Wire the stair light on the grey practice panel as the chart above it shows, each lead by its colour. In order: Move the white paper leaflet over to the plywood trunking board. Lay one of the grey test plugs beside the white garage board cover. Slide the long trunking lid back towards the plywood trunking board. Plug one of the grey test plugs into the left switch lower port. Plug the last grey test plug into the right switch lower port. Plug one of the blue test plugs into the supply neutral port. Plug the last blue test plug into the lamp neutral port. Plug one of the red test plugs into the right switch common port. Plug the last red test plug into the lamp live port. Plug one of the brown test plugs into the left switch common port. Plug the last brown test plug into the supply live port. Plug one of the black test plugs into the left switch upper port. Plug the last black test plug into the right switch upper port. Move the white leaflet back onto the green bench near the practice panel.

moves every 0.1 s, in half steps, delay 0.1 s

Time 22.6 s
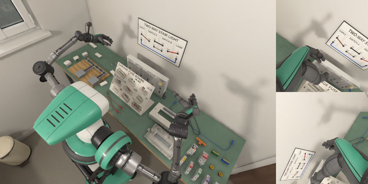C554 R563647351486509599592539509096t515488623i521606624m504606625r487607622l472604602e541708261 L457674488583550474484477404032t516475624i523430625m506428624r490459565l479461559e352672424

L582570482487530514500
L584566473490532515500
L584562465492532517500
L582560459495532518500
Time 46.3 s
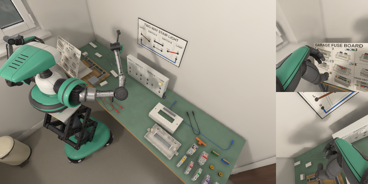C554 R457691511440544567578550537017t516524607i517567608m506544574r490540566l478539559e474712406 L298700518550586511486520403036t515479624i524428626m506429626r490460566l479461559e247736451

R435568557479484477500t501502500m500500501
R436568553481484474500t501506499i501496499m500500499l501500500
R444568544479484470500t501514495i502487494m500500497r500500497l500500497
R454566537478482465500t500501500i500501501m499500500r500500501l500499500
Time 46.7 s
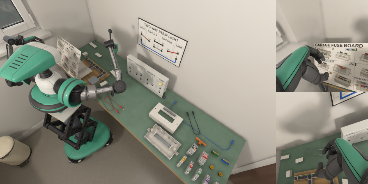C554 R443707522442564551581543539010t517528606i518563606m506543574r490540566l479539559e469712420 L298700518550586511486520403036t515479624i524428626m506429626r490460566l479461559e247736451

R467564532476482459500i499507503m500500502r500500501e478482548
R476564527478484456500m500500502l500500502
R482564526479486454500
R484566525481486451500
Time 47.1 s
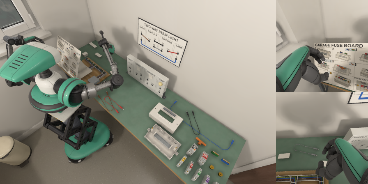C554 R437722528460586531586524545012t517528606i518566608m506543574r490540566l479539559e463709430 L298700518550586511486520403036t515479624i524428626m506429626r490460566l479461559e247736451

R486568525483488453500
R490572525487490458500
R496588530493494473500e477516521
R503604532e480530512
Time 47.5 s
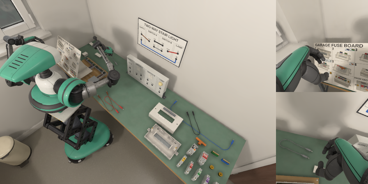C554 R435738533488598518586502551013t517527606i518567608m506543574r490540566l479539560e457710437 L298700518550586511486520403036t515479624i524428626m506429626r490460566l479461559e247736451

R511612532e481540507
R515612531e479540506
R516602529e479536506
R518588526e479530506
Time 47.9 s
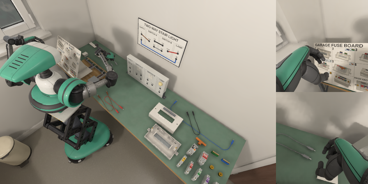C554 R437762540490598517586500551013t517527606i518567608m506543574r490540566l479539560e452717439 L298700518550586511486520403036t515479624i524428626m506429626r490460566l479461559e247736451

R513572519
R512550513502502501500
R508526506
hold
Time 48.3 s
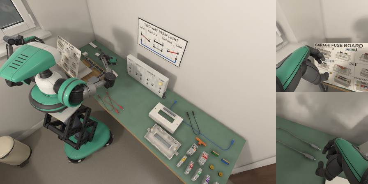C554 R440774543490598517586500551013t517527606i518567608m506543574r490540566l479539560e449721440 L298700519550586511486520403036t515479624i524428626m506429626r490460566l479461559e247736451

R500500500
hold
R499500502
R492506515
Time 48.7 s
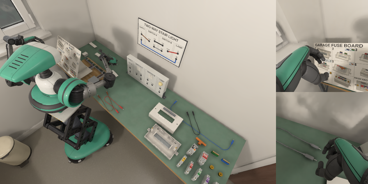C554 R440776544490598518586500551013t517527606i518567608m506543574r490540566l479539560e449722440 L298700518550586511486520403036t515479624i524428626m506429626r490460566l479461559e247736451

R485514527
R482524534
R482530534
R486532525
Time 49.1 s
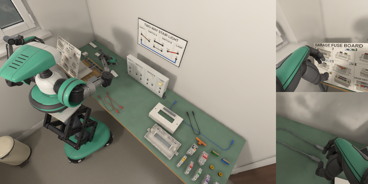C554 R437781550489598517586500551013t517527606i518567608m506543574r490540566l479539560e440722446 L298700519550586511486520403036t515479624i524428626m506429626r490460566l479461559e247736451

R493528512502500499500
R497522505
R501514502
hold
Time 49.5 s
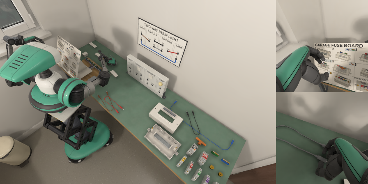C554 R436786552490598518586500551013t517527606i518567608m506543574r490540566l479539560e437724448 L298700518550586511486520403036t515479624i524428626m506429626r490460566l479461559e247736451

R498502501
hold
hold
hold
R502504499
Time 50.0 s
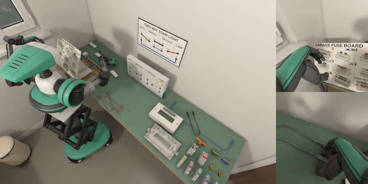C554 R436786552490598518586500551013t517527606i518567608m506543574r490540566l479539560e436724448 L298700518550586511486520403036t515479624i524428626m506429626r490460566l479461559e247736451

R502508499
R500512500
R500512500
R500510500
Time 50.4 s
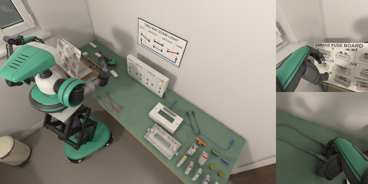C554 R436788552489598518586500551013t517527606i518567608m506543574r490540566l479539560e436724448 L298700518550586511486520403036t515479624i524428626m506429626r490460566l479461559e247736451

R500500500
hold
Rt500499501
hold
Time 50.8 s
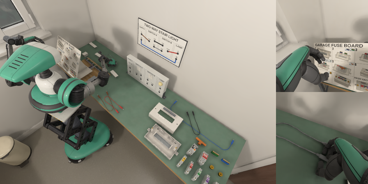C554 R436788552489598518586500551013t517527606i518567608m506543574r490540566l479539560e435725448 L298700518550586511486520403036t515479624i524428626m506429626r490460566l479461559e247736451

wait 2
R500500500i500499500
Rt500505500i500495500
hold
Ri501495500
Ri501495500
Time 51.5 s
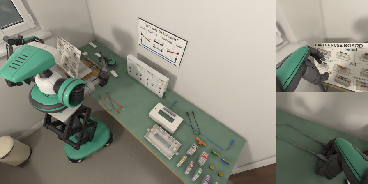C554 R436788552489598518586500551007t517531606i518563608m506543574r490540566l479539560e435725448 L298700518550586511486520403036t515479624i524428626m506429626r490460566l479461559e247736451

Rt500502500i500495500
Rt500502500i500495500
Rt500503500i500495500
Rt500501500i500499499
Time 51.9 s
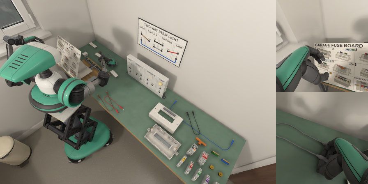C554 R436788552490598518586500551003t517533606i518558608m506543574r490540566l479539560e435725448 L298700518550586511486520403036t515479624i524428626m506429626r490460566l479461559e247736451

Rt501503498i501496497m500500499r500501499l500500499
Rt501507496i501492495m500500497r500500497l500500497
Rt501510495i502490494l501500497
Ri502491495m500500497r500500497
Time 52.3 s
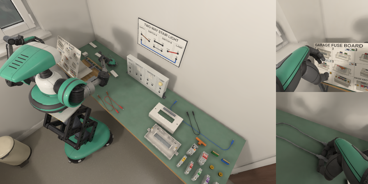C554 R436788552490598518586500551000t518534606i519556607m506543572r490540564l479539558e435725448 L298700518550586511486520403036t515479624i524428626m506429626r490460566l479461559e247736451

R500496500t501510495i502490495m500500497r500500497l501501498
R500490500m500500497r500500497l500500498
R500482500m500500497r500500497l500500498
R500474500m500500497r500500497l500500498
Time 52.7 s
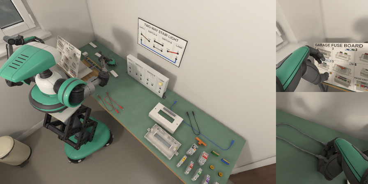C554 R436787552490598518586500551000t517535606i519555607m506543569r491540561l479540555e436724448 L298700518550586511486520403036t515479624i524428626m506429626r490460566l479461559e247736451

R501468498
R499464498m500500497r499501498l500501498
R500472500
R500486500
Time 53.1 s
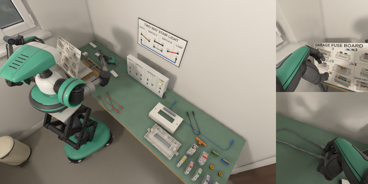C554 R436781552490598518586500551000t517535606i519555608m506543566r490540558l479540553e438723447 L298700518550586511485520403036t515479624i524428626m506429626r490460566l479461559e247736451

Rm500501498r500501499l500501499
hold
hold
R501496498t502510495m500501500r500502499
